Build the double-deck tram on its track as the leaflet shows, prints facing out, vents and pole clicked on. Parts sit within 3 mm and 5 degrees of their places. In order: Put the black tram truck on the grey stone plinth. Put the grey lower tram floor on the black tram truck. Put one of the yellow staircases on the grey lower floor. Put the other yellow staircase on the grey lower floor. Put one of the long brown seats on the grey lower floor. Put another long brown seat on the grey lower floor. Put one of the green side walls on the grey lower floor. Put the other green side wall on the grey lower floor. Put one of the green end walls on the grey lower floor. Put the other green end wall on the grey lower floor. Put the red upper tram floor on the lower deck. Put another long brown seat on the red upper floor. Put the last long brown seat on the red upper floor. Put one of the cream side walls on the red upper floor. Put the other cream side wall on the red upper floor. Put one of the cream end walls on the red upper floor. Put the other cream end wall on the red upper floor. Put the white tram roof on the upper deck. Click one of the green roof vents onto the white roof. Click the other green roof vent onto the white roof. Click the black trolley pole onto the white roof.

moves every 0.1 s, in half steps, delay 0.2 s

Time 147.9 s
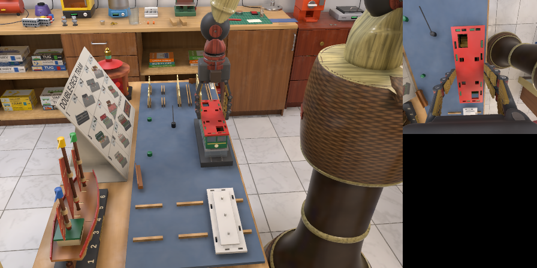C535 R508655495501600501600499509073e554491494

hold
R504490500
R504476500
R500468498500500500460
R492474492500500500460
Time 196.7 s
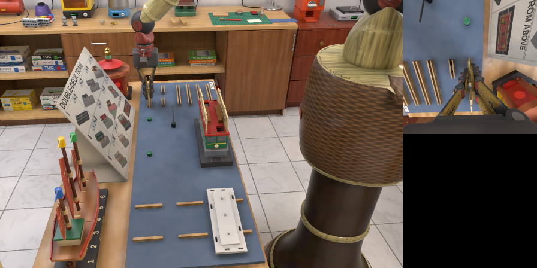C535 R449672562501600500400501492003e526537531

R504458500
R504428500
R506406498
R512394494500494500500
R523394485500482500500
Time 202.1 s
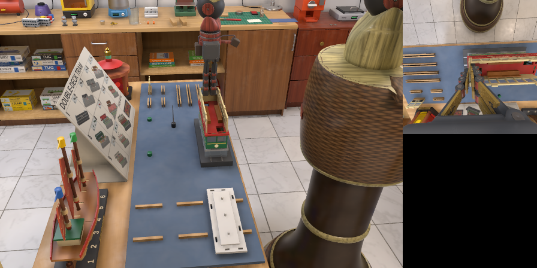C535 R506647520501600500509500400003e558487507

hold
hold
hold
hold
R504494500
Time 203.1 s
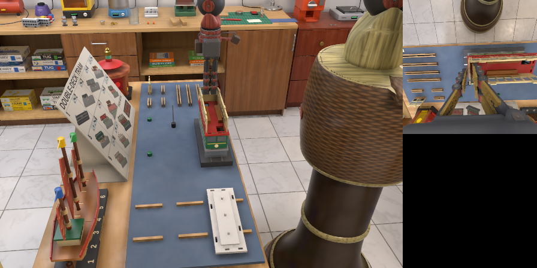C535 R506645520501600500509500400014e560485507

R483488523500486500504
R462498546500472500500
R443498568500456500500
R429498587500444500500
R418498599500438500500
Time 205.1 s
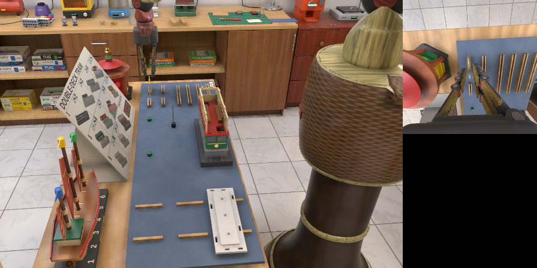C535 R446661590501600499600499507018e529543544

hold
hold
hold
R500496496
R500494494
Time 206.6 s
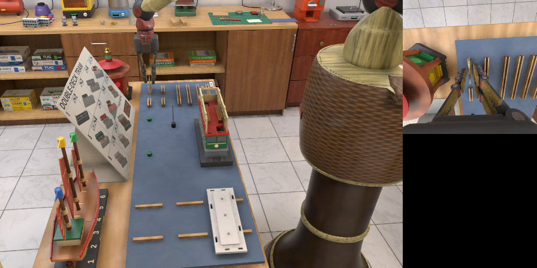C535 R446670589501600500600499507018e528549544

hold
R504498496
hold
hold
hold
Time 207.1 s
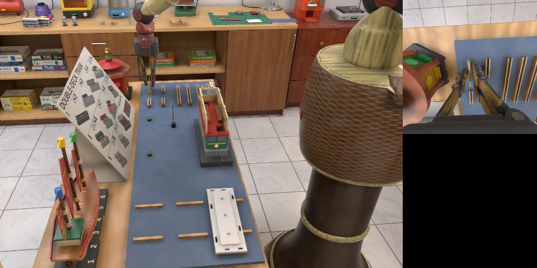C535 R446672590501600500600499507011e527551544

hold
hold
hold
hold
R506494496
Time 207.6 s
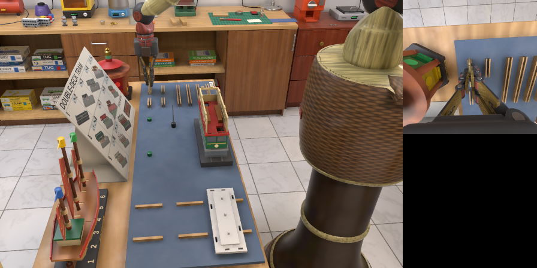C535 R446672590501600500600499507003e527551544

hold
hold
R504496498
hold
R504486498
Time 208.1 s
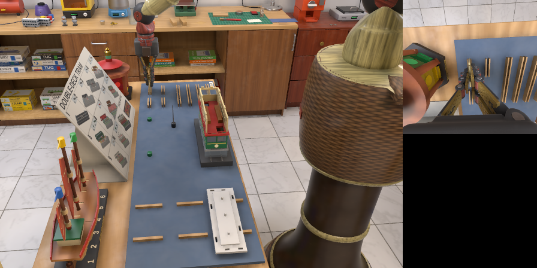C535 R446672589501600501600499508003e528550544

R504470498
R504442498
R504414498
R506396492500502500500
R511392484498506500500
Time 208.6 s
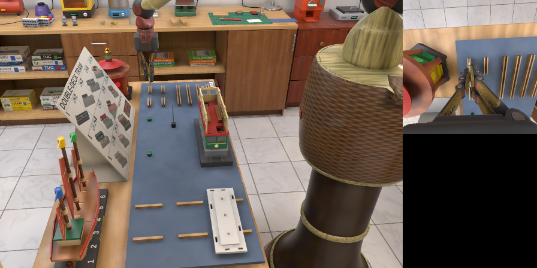C535 R447665589501600501600499507003e528546544

R521396463498514500500
R534400439500522498500
R545402414500530498500
R556402398500536498500
R562412387498540498500
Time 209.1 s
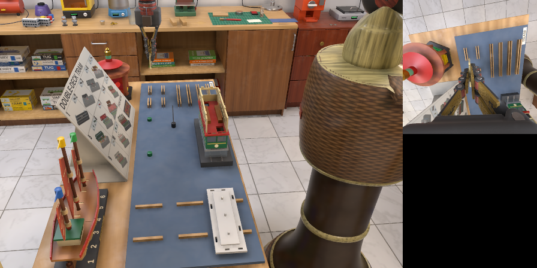C535 R452638580500600501600500495003e534521538

R565438381498544496500
R567468379498546496500
R565488377498546498500
R565496377498544498500
R567500377498544498500
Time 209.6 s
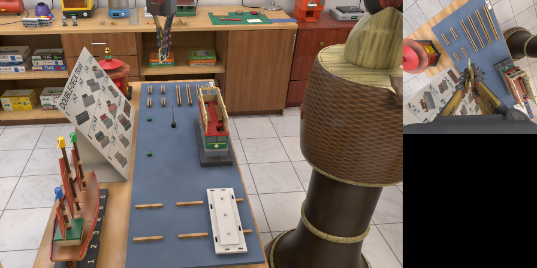C535 R468622550500600501591500458003e547493521

R569500379498546498500
R569498379498546500500
R569498379498546500500
R569498379498546498500
R567498379498546498500
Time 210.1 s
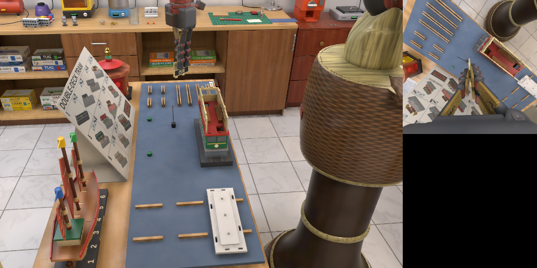C535 R485622518500600501566501425003e559481505

R565498379498544498500
R567498381498544498500
R567498385498544500500
R562498393498540500500
R551498414498532500500
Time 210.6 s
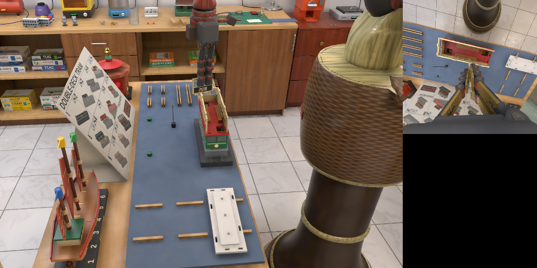C535 R502622486501600501531501405003e569474490

R534506441498524498500
R519526469496514498500
R508548490
R502566500
R502568500
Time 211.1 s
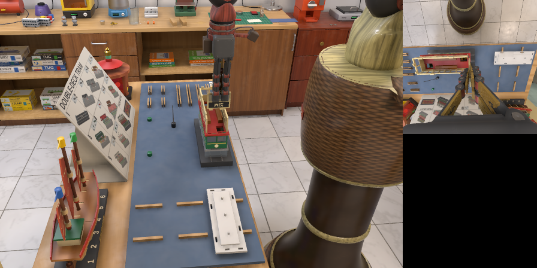C535 R511626469502600501509501400003e574473482

R504550500500500502500
R504526500
R506510502
R504502502
R502498502
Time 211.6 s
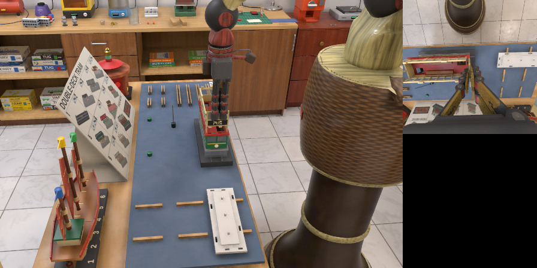C535 R511640469501600500509500400003e565481480

hold
hold
hold
R502498502
hold
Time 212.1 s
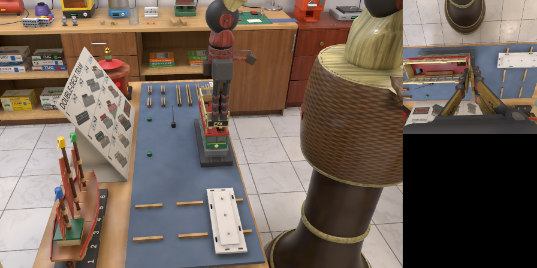C535 R511640469501600500509500400003e564481480

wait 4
R502496504
R502496506
hold
hold
hold
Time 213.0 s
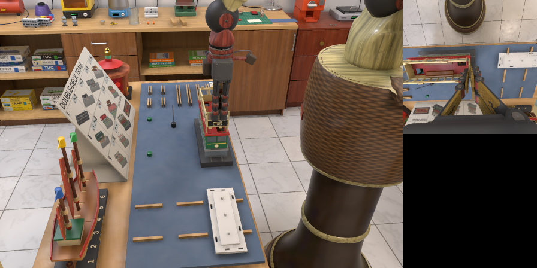C535 R511640469501600500509500400003e564481480

R502506504
R500514506
R500518508
R500516508
R504516506
R504512504
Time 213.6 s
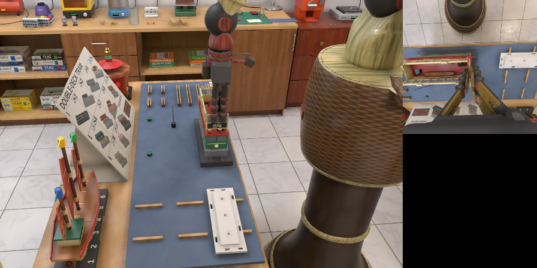C535 R510643470501600500509500400003e562483480

R504508502
R504508502
hold
hold
hold
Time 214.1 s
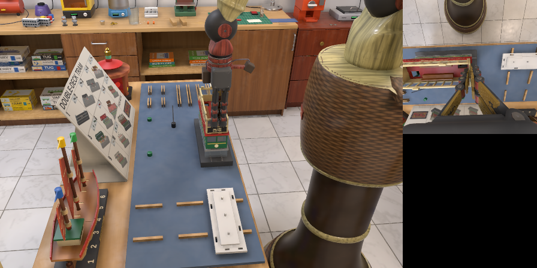C535 R510647471501600500509500400003e560486480

hold
hold
R502496502
hold
hold
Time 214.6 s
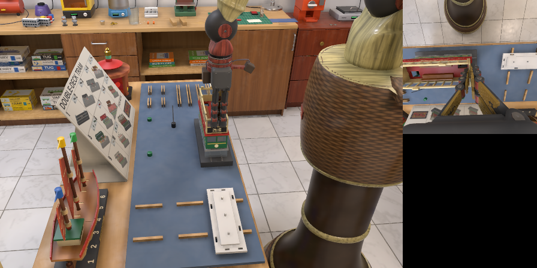C535 R510647471501600500509500400003e560486480

hold
R504498502500500500510
R504498502500500500508
hold
hold
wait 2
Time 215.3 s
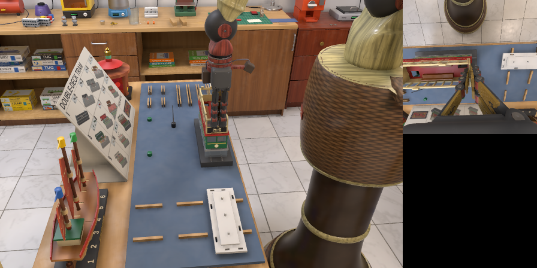C535 R510647471501600500509500400003e560486480

R502494502
R502484502
R502470502
R502456504
R502448502500500500540
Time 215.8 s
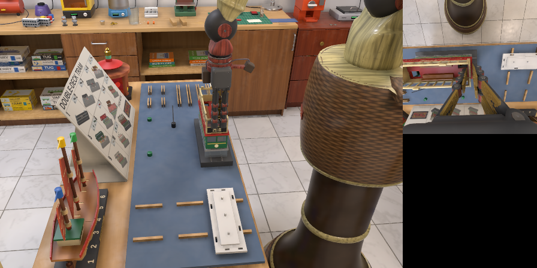C535 R511646471502600500509500400014e561485480

R504460496500496500540
R503480484500488500540
R504496460500470500540
R503500432500452500540
R506500406500432500540
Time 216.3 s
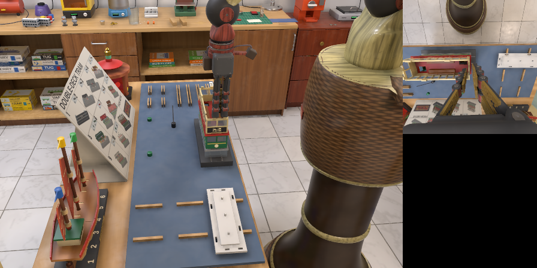C535 R511637470501600500511500401014e566479480

R508502390498420500540
R509516382498414500540
R509536380498410500540
R507558378498410500540
R505576378498412500536
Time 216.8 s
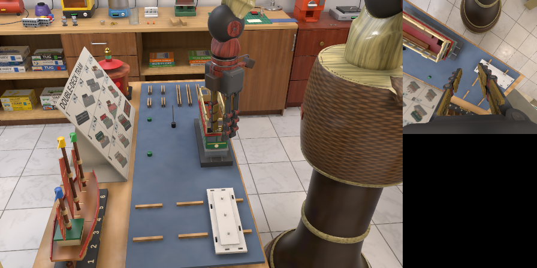C535 R511639444501600501568500427047e565483467

R508586390498420500500
R506588406498432500500
R505584434496452500500
R504578462496472500500
R503558486496486500500
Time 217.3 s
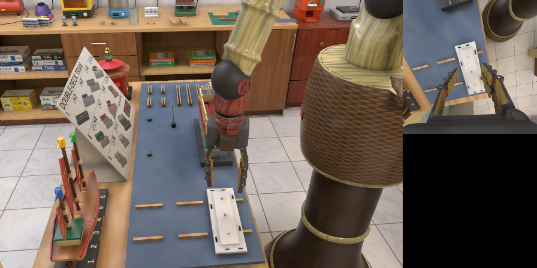C535 R512657416501600503599499487062e558501445

R502534498
R500514504498500502500
R502504504
R502500502
hold
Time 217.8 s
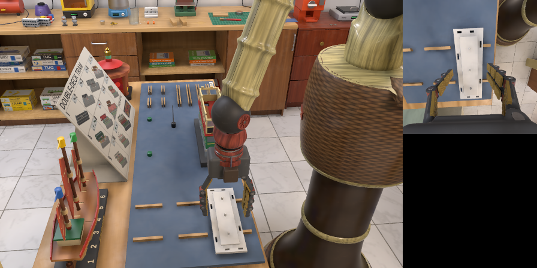C535 R513673408501600502600499507090e553512439

hold
R502498502
hold
hold
hold
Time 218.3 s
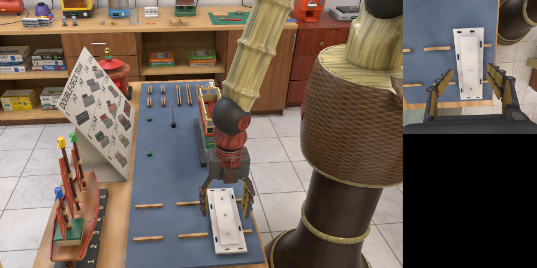C535 R512674408501600501600499507090e553512439

R502504502
R502512500
R502516500498500500500
R502512500498500502471
R502506502
R502502502
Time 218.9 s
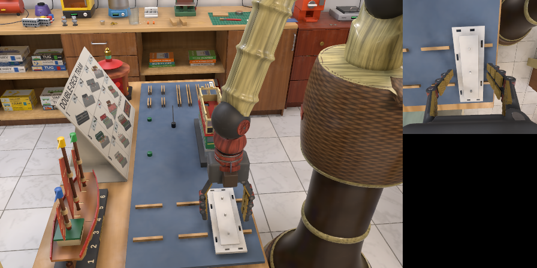C535 R512677408501600501600499507090e552515438

R502498502
hold
hold
hold
hold
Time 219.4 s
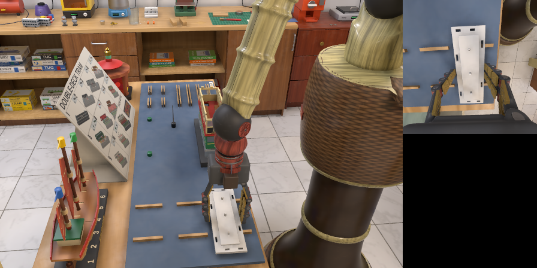C535 R512678408500600501600500507074e552515438

hold
hold
hold
R502478502
R502458502
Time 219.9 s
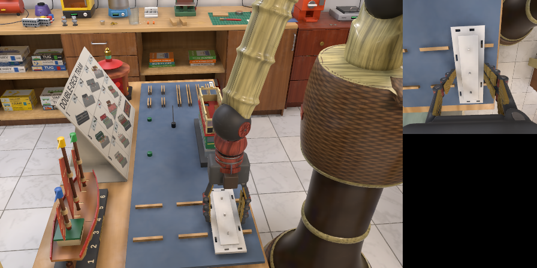C535 R512678408500600501600500506073e552515438

R502426504
R503404514
R497390534
R494390562
R488390597
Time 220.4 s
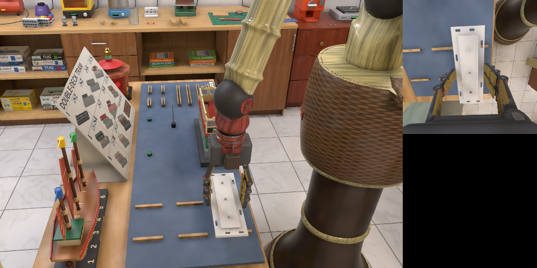C535 R512662410499600500600501507073e556505442

R483392621
R481394635502500498500
R482402639
R482428641
R482458639502498500500
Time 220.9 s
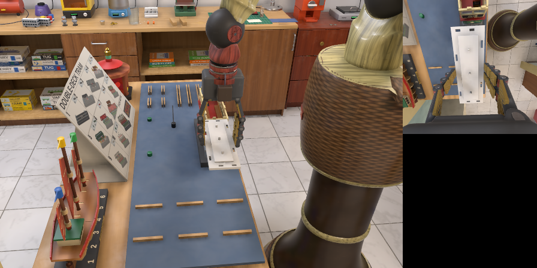C535 R508634438500600499600500507073e566483463

R482480639
R480492639
R481496637
R483500629504500500500
R488512607
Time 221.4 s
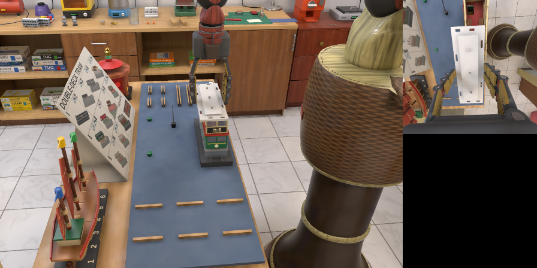C535 R503627474500600499600500508073e569476482

R493526578
R496530544
R499526520
R500516506
R502506502
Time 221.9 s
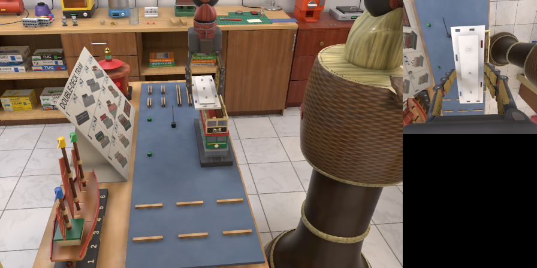C535 R501632494501600500600499508073e564479493

R504500502
hold
hold
hold
hold
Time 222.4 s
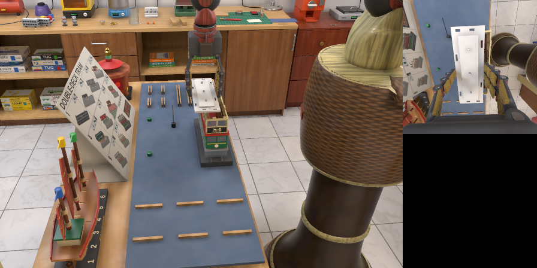C535 R501634495500600501600499508073e563480493

R512498504
R524500503
R534504505
R534508505
R526512505
R514512503
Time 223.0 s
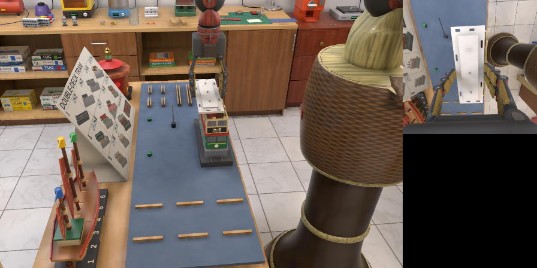C535 R503635495501600501600499508073e564480493

R506512502
R504508502
R502504502
R502502502
R504504502
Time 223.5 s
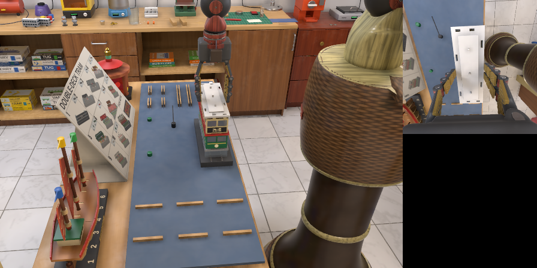C535 R508639496501600501600499508073e563481494

R502506502
R502502500
hold
hold
hold
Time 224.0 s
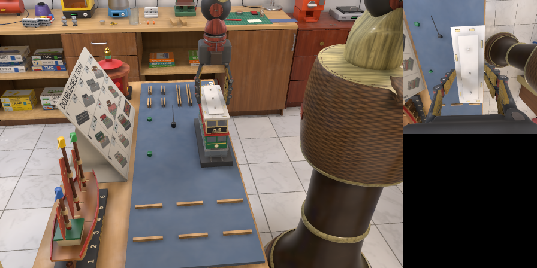C535 R508641496500600500600500508073e562482494

R502500502500500500511
hold
hold
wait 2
R502496502
hold
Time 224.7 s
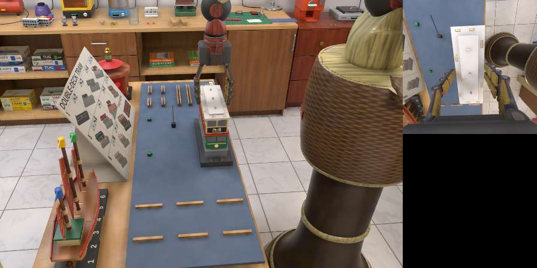C535 R508641496500600501600500508078e562482494

hold
R504488502
R502474502
R498464500500502500500
R492462498500508500500
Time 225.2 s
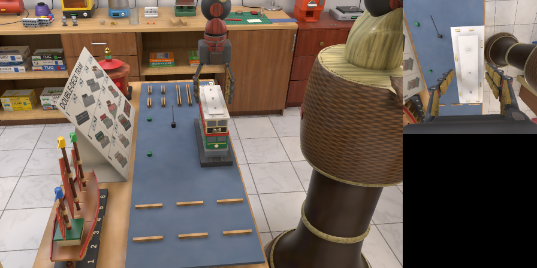C535 R508640496500600501600500508084e563482493

R476472491500522500500
R447486482500540500500
R421502473500560500500
R401516466498574500500
R390534460498582502500
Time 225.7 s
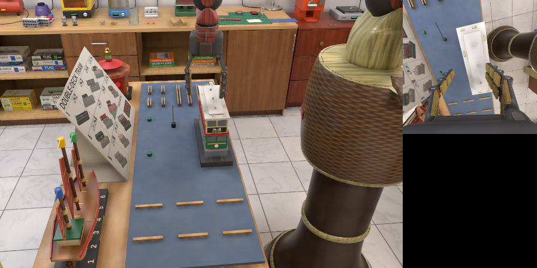C535 R499634493501600501599500486084e563480492

R390554460500586502500
R394572460500584502460
R398580462500580502460
R415584469500568504460
R439584476500550504500
